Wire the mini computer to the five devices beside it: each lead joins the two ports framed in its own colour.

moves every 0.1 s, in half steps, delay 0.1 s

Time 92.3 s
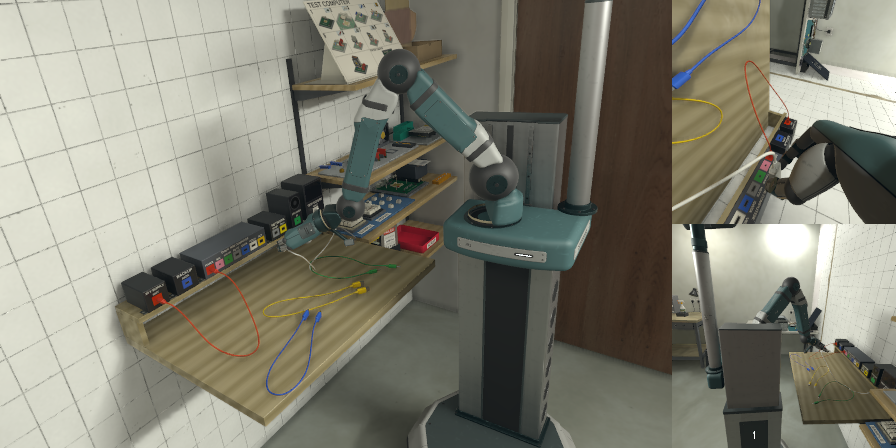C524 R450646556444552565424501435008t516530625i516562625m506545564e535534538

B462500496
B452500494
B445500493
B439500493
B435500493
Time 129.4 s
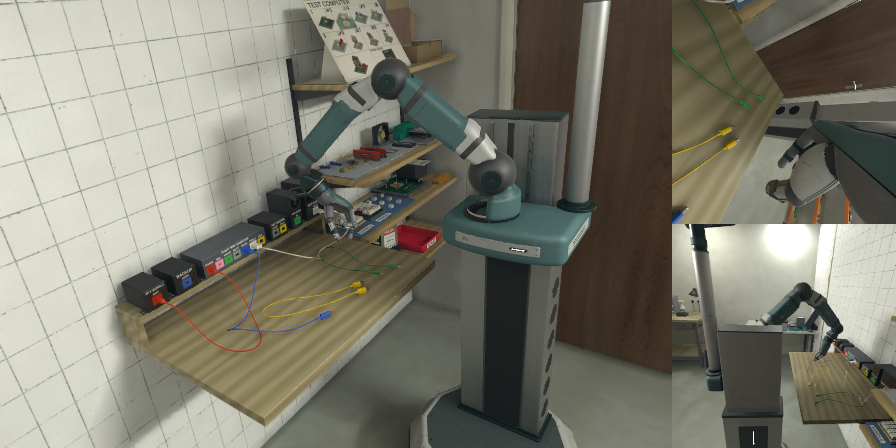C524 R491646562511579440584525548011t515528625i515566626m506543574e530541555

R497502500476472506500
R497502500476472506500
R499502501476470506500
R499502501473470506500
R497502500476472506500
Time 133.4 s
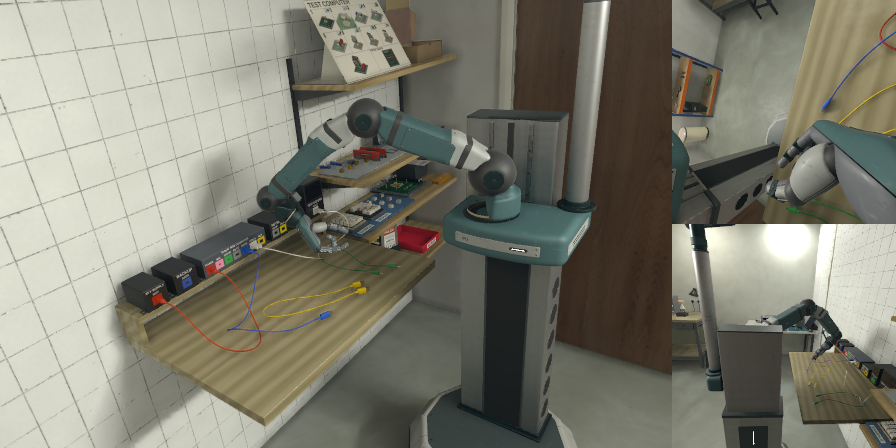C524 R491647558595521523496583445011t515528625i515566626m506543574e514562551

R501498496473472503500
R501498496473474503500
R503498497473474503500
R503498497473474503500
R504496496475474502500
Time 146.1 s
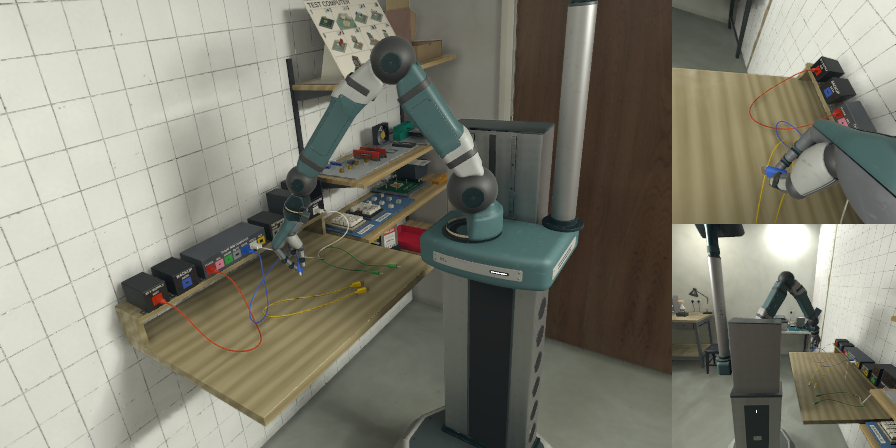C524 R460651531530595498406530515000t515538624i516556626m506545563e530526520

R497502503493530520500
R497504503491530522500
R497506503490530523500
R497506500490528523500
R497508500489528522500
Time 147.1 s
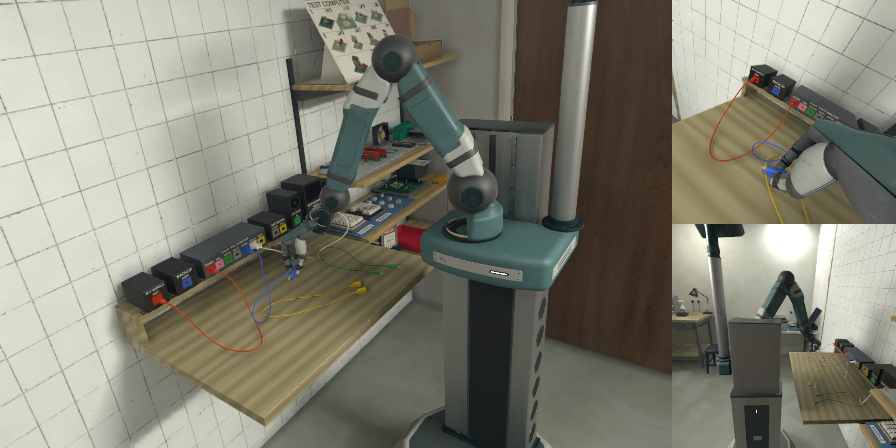C524 R457655531480594473420500560000t515538624i516556626m506545563e529527522

R499520501484524524500
R497522500483524525500
R497526500480522525500
R499530501480522525500
R499538501480520525500
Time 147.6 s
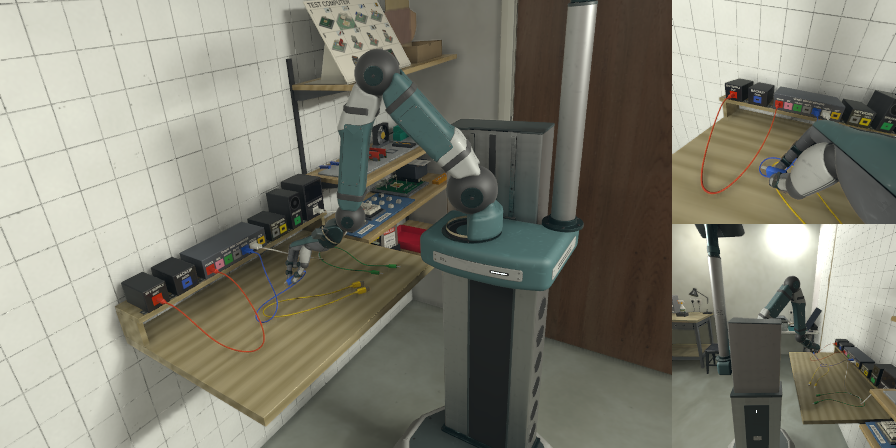C524 R455660531454582465435496576000t515538624i516556626m506545563e518535525

R499550501480518525500
R499568501480518525500
R501592501480516525500
R503598500483514522500
R504588501485510516500
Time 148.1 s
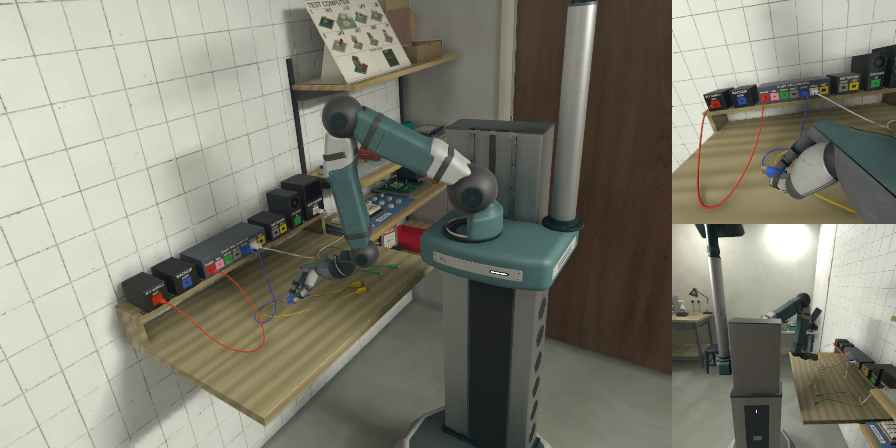C524 R454680531432562461449498586000t515538624i516556626m506545563e495563530

R504570501489508512500
R503554503491506510500
R501536501493504507500
R500516500
R500504500
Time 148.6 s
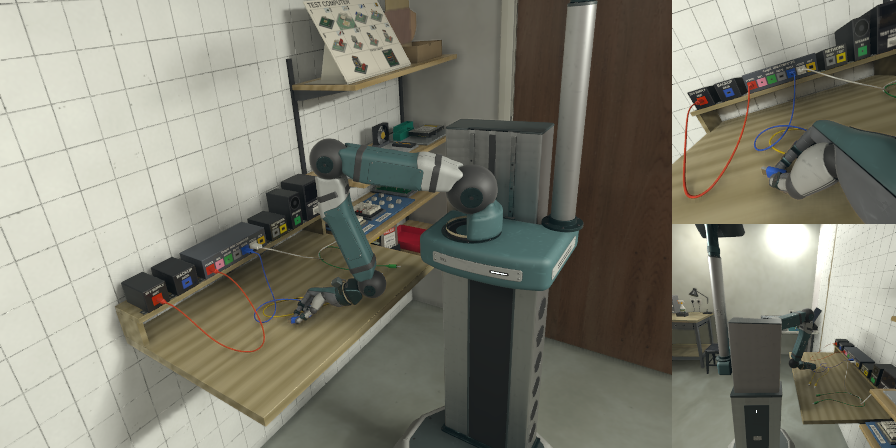C524 R454692531425553460453500588000t515538624i516556626m506545563e489581532

hold
hold
hold
R501504501498502506500t502513496i502487495
R500510503495504512500t502510497i502489496
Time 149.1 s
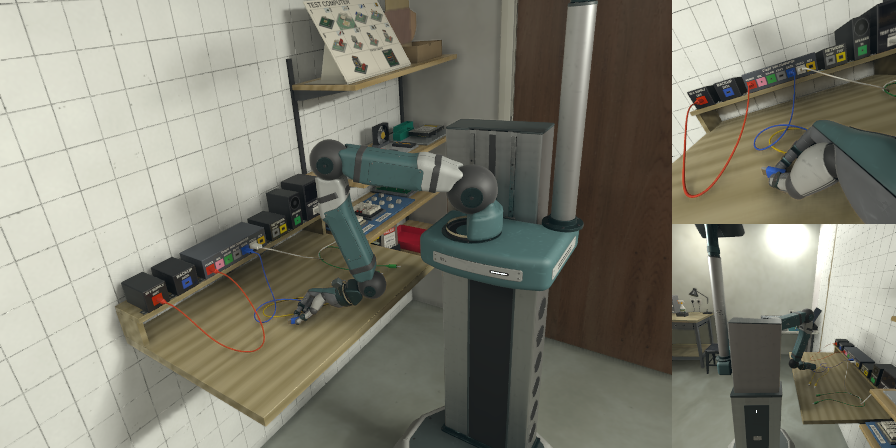C524 R454692531424552460453500589000t516538624i516556626m506545563e489582532

Rt502509497i502490497
Rt501508497i501492497
Rt500508498i501493498
Rt500507498m500500501
R501496499497500500500t500509497
R500470500492504501500t500513495i502488495
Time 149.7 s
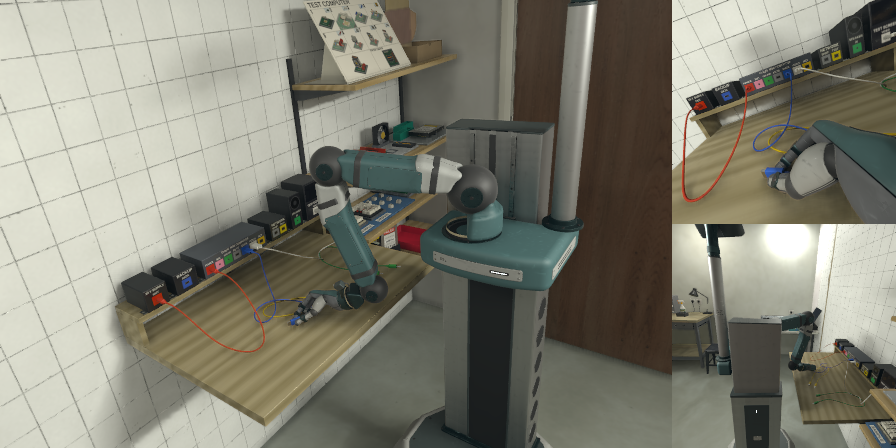C524 R454693531422548460455500589000t516537625i516556626m506545563e488585532

R500440500485506502500t501515495i502485494
R501414501479508503500
R500400500475510504500
R497394500472512505500m500500499
R492398501472512505500
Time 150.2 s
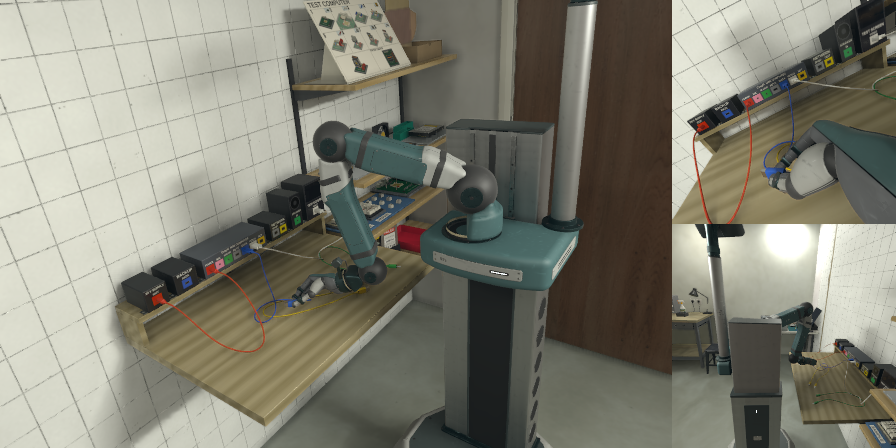C524 R454673531418539459461515591000t516537624i516556625m506545563e497561530

R477410501469512505500
R465426501466512505500
R453442501466512505500
R445458502466512505500
R436472502465512504500
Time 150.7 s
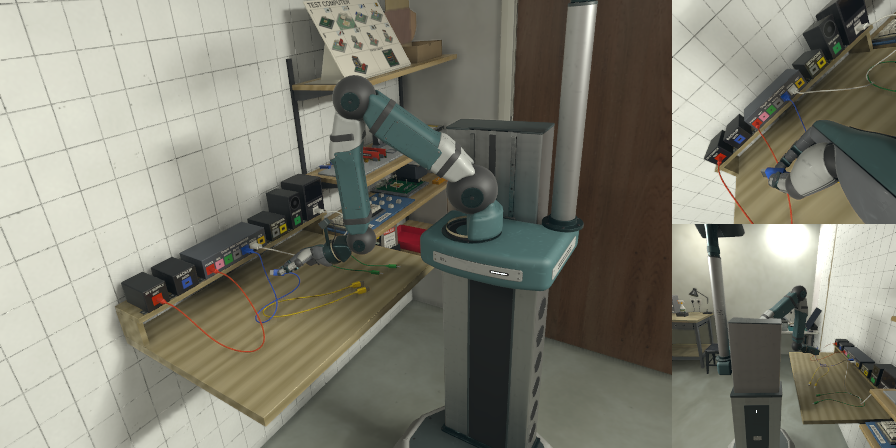C524 R445652532412523459470540587000t516537624i516556625m506545563e509542525

R432480504465512504500
R429486504466514502500
R425494503466514502500
R422500503466514502500
R421504505466514502500
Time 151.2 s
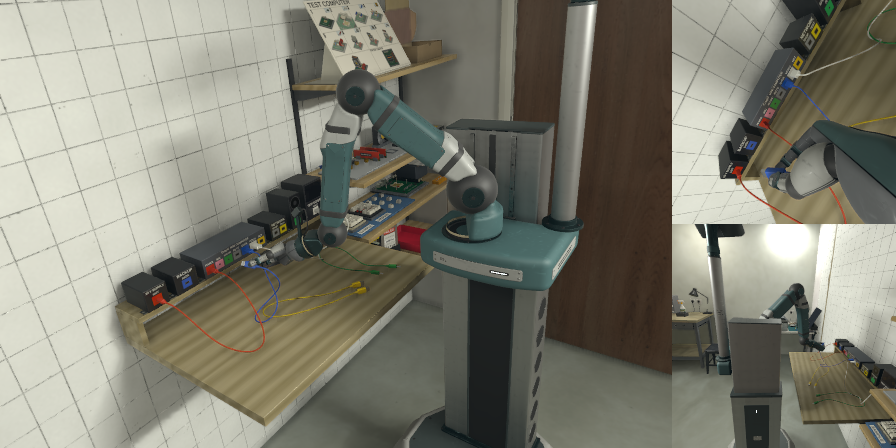C524 R424647533406506466479568570000t516537624i516556625m506545563e508543523

R421506505466514502500
R425508503466514502500
R428512503466516502500
R432516504466516502500
R437524505467516501500
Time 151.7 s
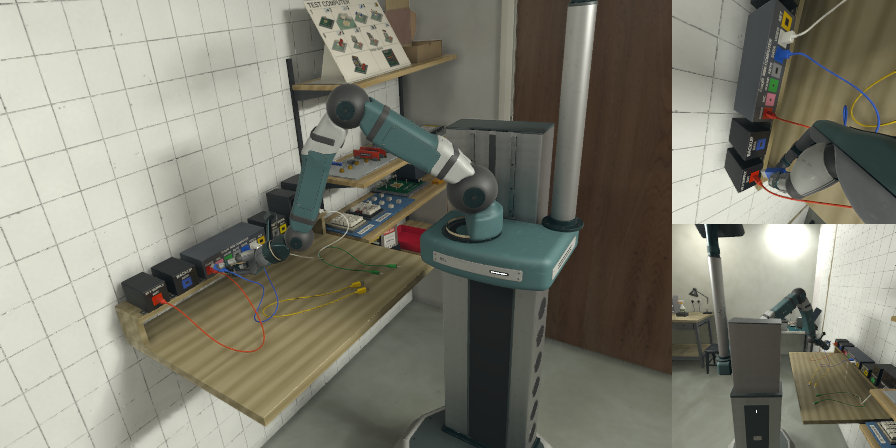C524 R405649534403496478485585550000t516537624i516556625m506545563e501551522

R444532506467516501500
R456548507467518501500
R469562508469518502500
R475558513473516500500
R475542516479514500500
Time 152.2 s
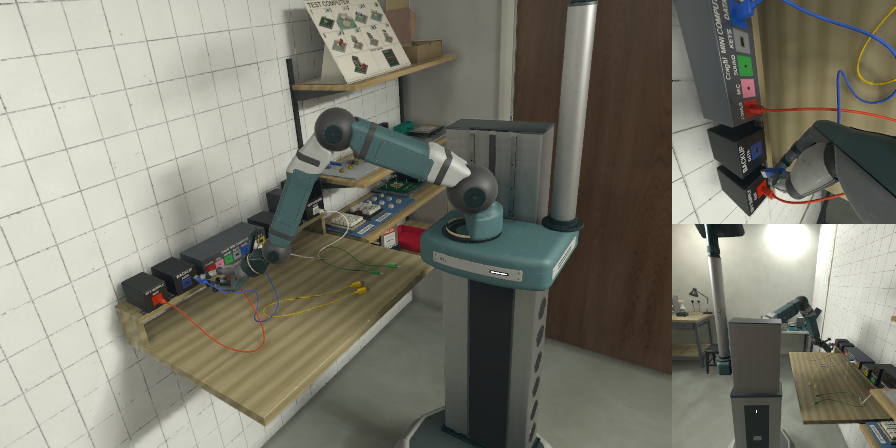C524 R392662537400491497490597522000t516537624i516556625m506545563e493565522

R476522518483512501500
R477506520489510501500
R482500514493506499500
R492500506
hold
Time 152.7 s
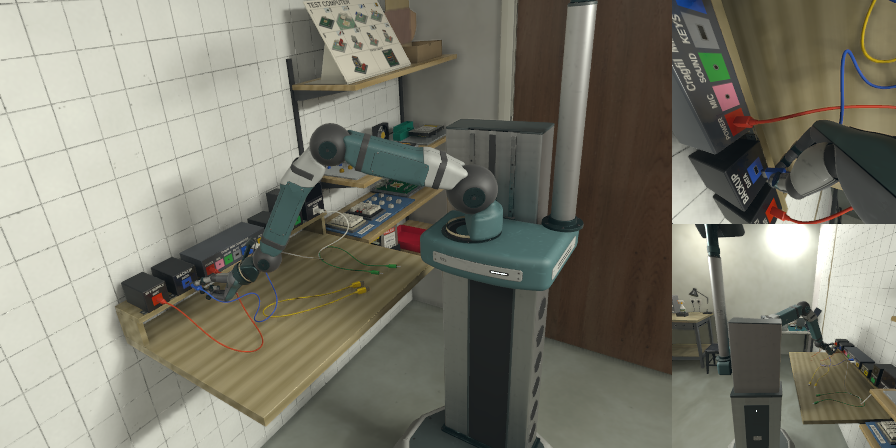C524 R387665541401491505491599513000t516537624i516556625m506545563e491570523

hold
hold
hold
R500500503
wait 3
R495498503498502493500
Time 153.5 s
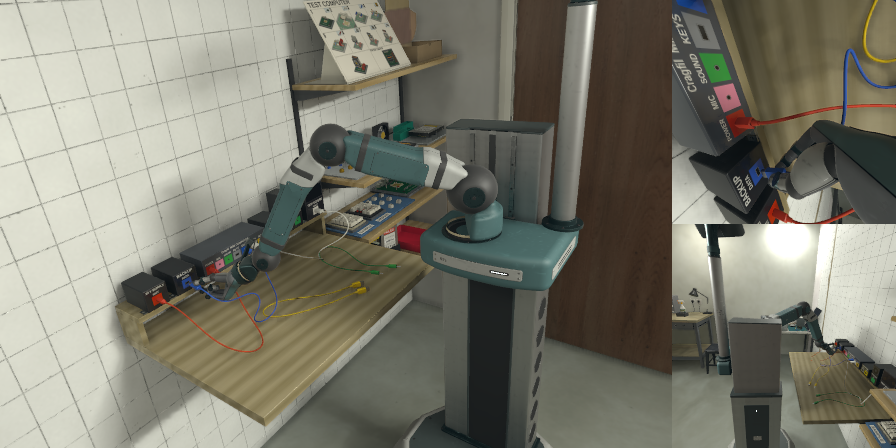C524 R386665541401491505492599513000t516537624i516556625m506545563e491570524

R489496509496502486500
R486496509496502489500
R488498508
R489498506501500501500
R493496505500500506500
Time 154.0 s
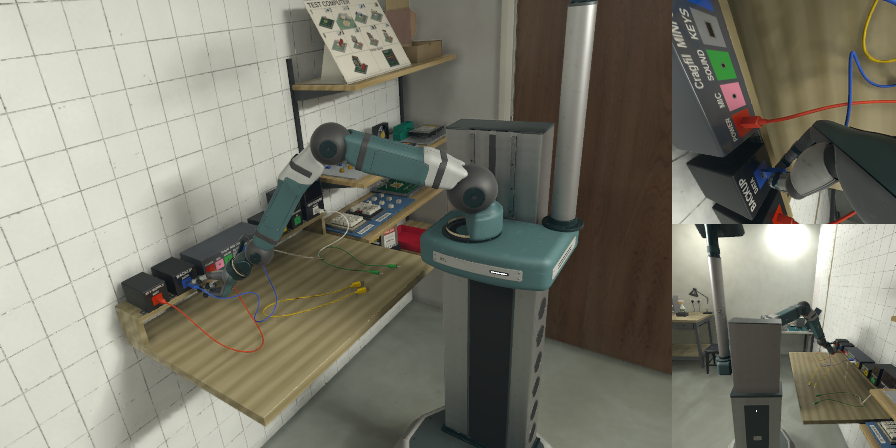C524 R384665543400498507498599512000t515538624i516556625m506545563e491570524

R492494503501500511500
R493494502501500514500
R494496500500500506500
R497498500500500494500
hold
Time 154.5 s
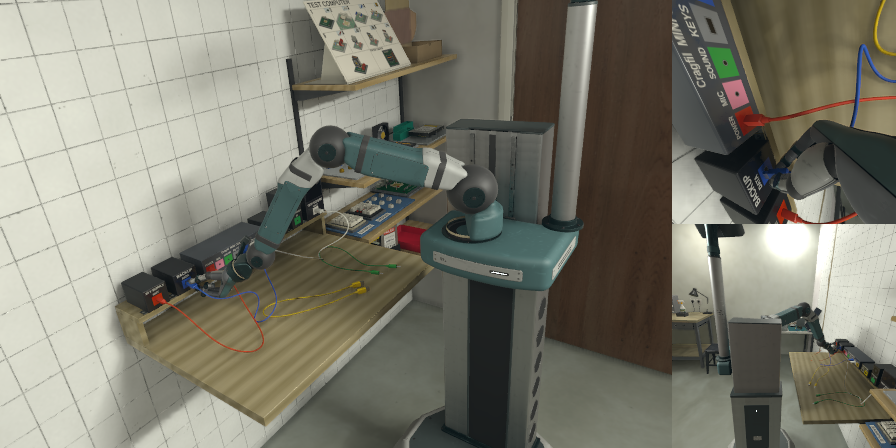C524 R383664543401492507493599512000t514538624i516556625m506545563e491570524

R497500500500500497500
hold
R499500501
Rt505515495
hold
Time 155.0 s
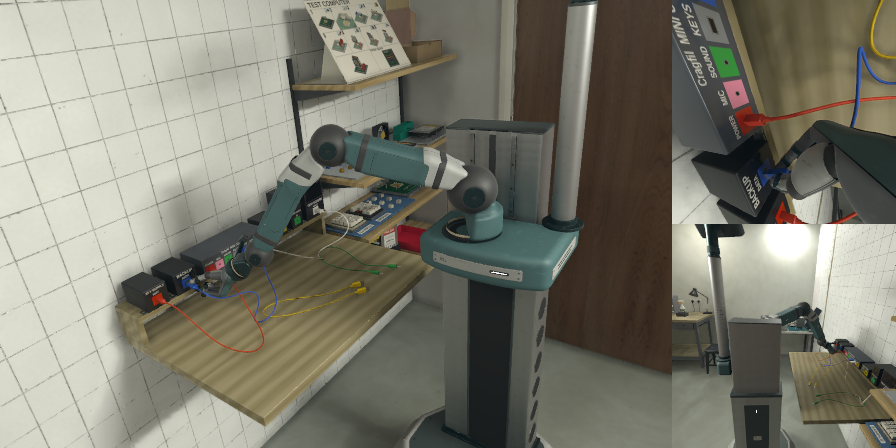C524 R383664543400495507495599512000t513538624i516556625m506545563e491570524

hold
R503498497
R511500491
R512502489
R508500494500500500500
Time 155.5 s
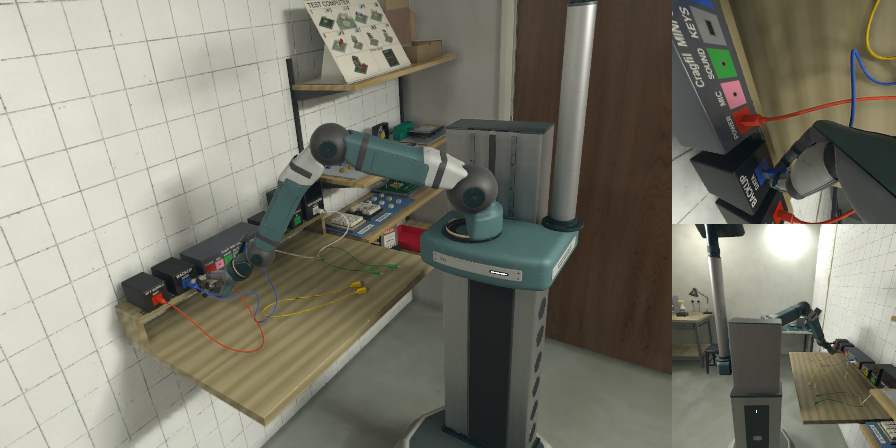C524 R385665542400495506495599512000t515537624i516556625m506545563e491569524

hold
hold
R499500501499500489500
R497500503497500479500
R496498504498500485500
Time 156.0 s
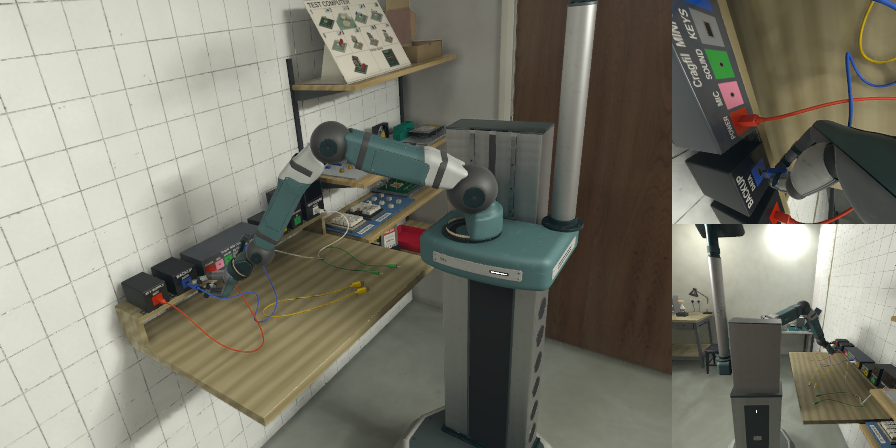C524 R385665542400502506503599511000t515537624i516556625m506545563e492567523

R493498505
R492500506500500497500
R491498508500502500500
R492498506500500503500
R495498503502500507500
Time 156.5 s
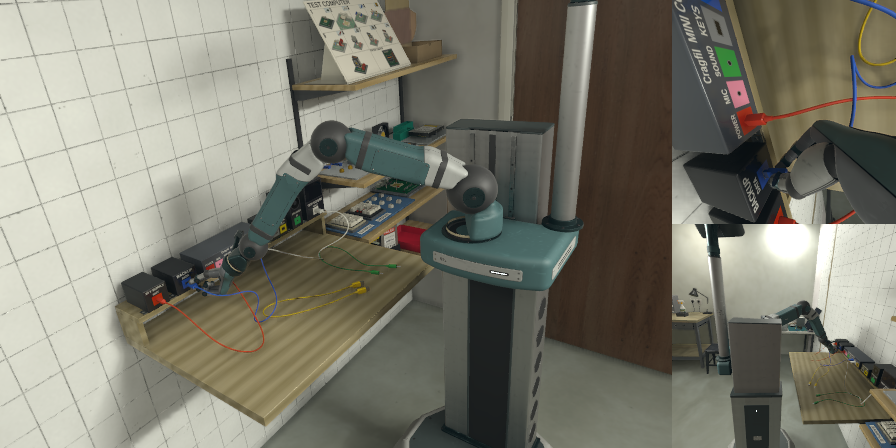C524 R383665543400505507505599511000t515537624i516556625m506545563e492568524

R495496503502500513500
R494496500502500515500
R496496502501500508500
R497498500499500499500
hold
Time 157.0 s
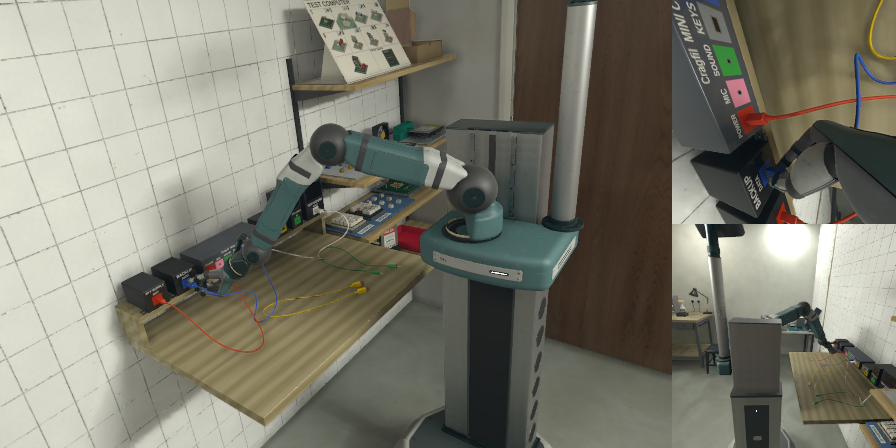C524 R383664543400498507499599511000t516537624i516556625m506545563e491569524

hold
R499500501500500500500
hold
Rt502518493i503482493m500500501
Rt504529487i506473487
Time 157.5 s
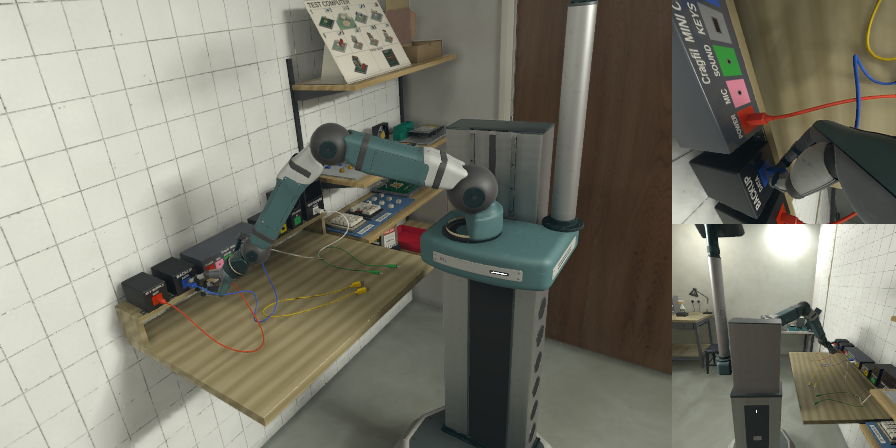C524 R383664543400499507500599511000t517538624i516555625m506545563e491569524

R496498502t504533483i507468482
R496496502t504534483i507468482
R495494503m500500499
R491494508
R485494511
R484494512
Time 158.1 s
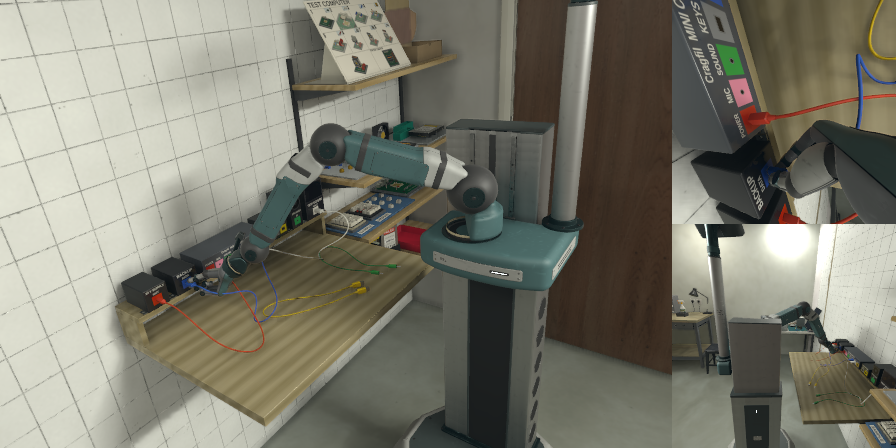C524 R381664544400500507500599511000t516539624i516556625m506545563e491570524

R484492512501502501500
R482494511
R484494509
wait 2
R493496502499500501500t502517493i503482492
R500498497500500500500t501500500i500499500
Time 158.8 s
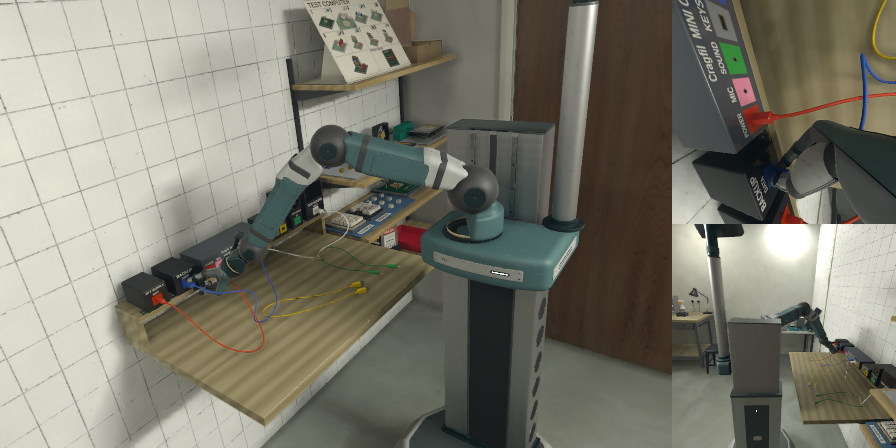C524 R381664545400500507501599511000t515539624i516556626m506545563e491570525

R501500499t500498500i500502500
R500500500t500496500i500504500
Rt500492499i499508499m500500502
R500500497500500500500t500492500i499508499m500497504
Rt500495500i499504500m500499507
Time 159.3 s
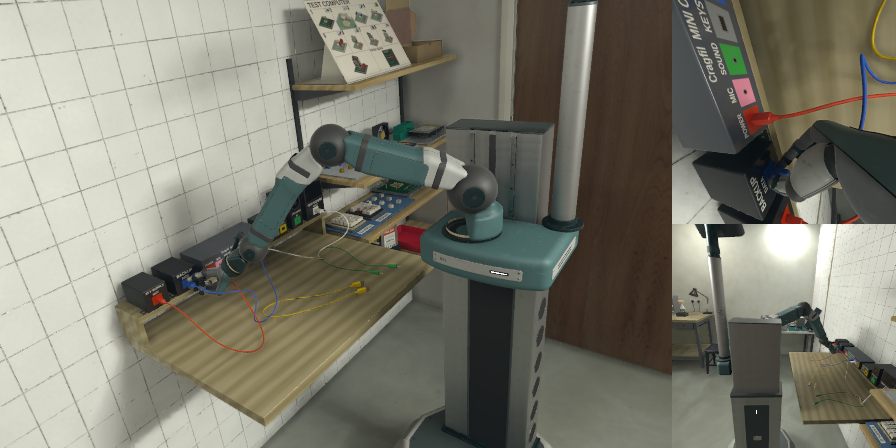C524 R381664545400500507501599511007t515532624i515563625m506544564e491570524

R504500498m500500504
R523500499i500499500m500500503
R545494494m500501504
R562474488506496500500
R570450482510492498500t500494500i500506500m500501503
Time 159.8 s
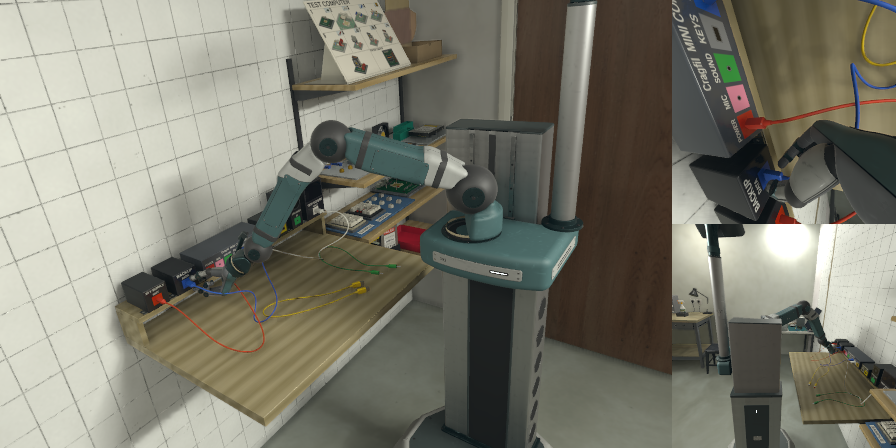C524 R389662543400500506501599513011t515529624i515565625m507544571e494563524

R576438484509492490500m500500502
R582438492507494480500
R588450509503498473500m500500501
R593464521498504466500
R593476531493508462500
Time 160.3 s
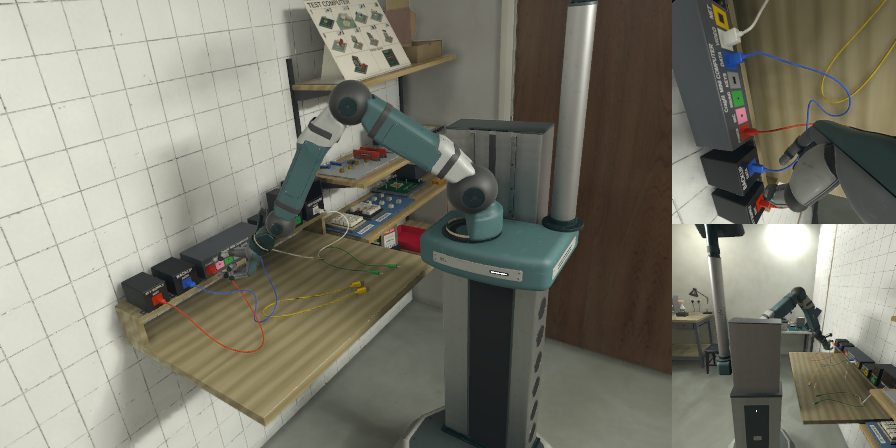C524 R412649543402519503519597517019t515523624i515571625m507544574e510541523

R591484536492510464500
R589488536492512464500
R587488537491512462500
R583490539489514464500
R582492540489516464500
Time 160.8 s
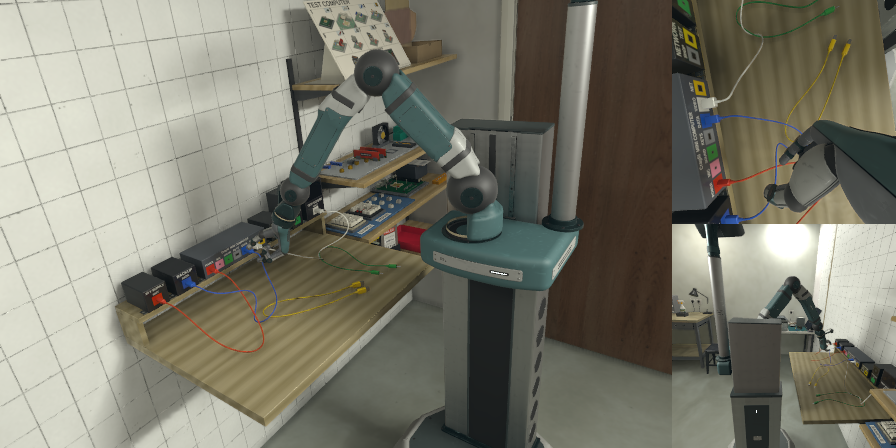C524 R434647551412547509548588507020t515523624i515571625m507544574e524530525

R580494539488516465500
R579494541488516465500
R579496541487518467500
R576496541487518467500
R575496539485518465500
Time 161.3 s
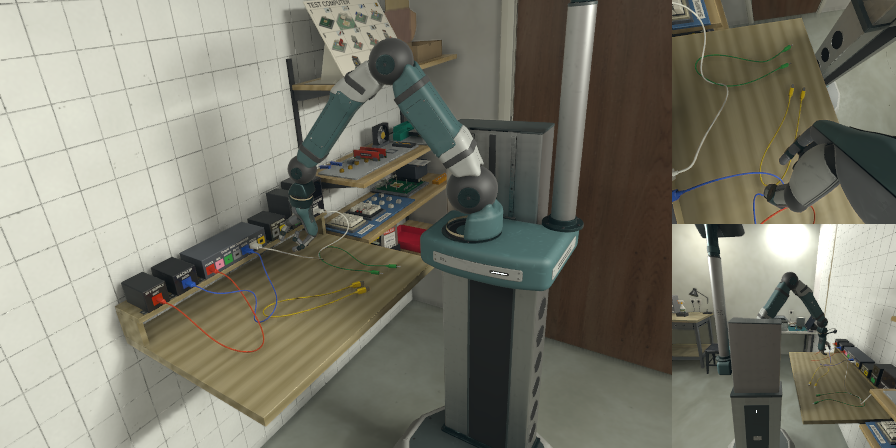C524 R459646562435575514573567487020t515523624i515571625m507544574e530527529

R575498539485520468500
R576498538484520470500
R573498535484520470500
R570498535484522470500
R569498537483522471500
